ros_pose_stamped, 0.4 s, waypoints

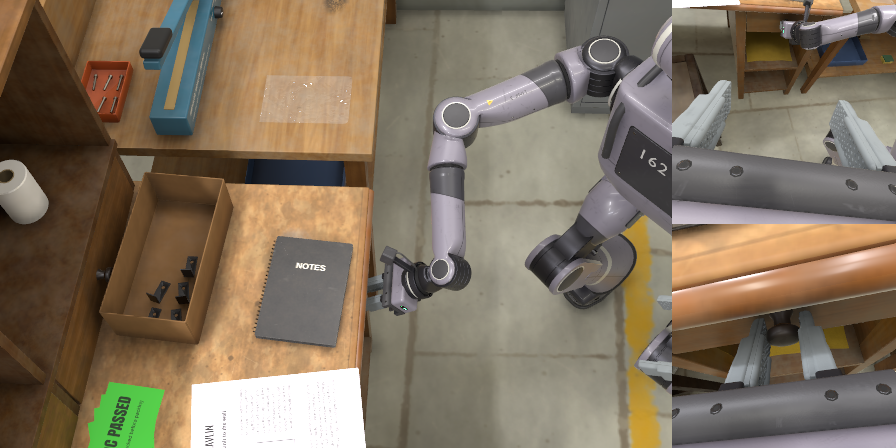R 644 -286 44, 58 -57 -58, -71 -70 -2, 29. L 457 184 382, 32 -76 -57, -90 -44 8, 94. Camera 1052 310 1534, -28 -44 -86, -76 64 -8
right_pose: {position: {x: 0.6442, y: -0.2857, z: 0.0439}, orientation: {x: 0.819, y: -0.346, z: 0.425, w: 0.170}}
right_gripper: {position: 0.0294}
left_pose: {position: {x: 0.4574, y: 0.1837, z: 0.3816}, orientation: {x: 0.761, y: -0.452, z: 0.374, w: 0.277}}
left_gripper: {position: 0.0940}

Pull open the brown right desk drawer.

right_pose: {position: {x: 0.6150, y: -0.2567, z: 0.0438}, orientation: {x: 0.819, y: -0.347, z: 0.424, w: 0.171}}
right_gripper: {position: 0.0000}
left_pose: {position: {x: 0.4573, y: 0.1836, z: 0.3817}, orientation: {x: 0.761, y: -0.452, z: 0.374, w: 0.277}}
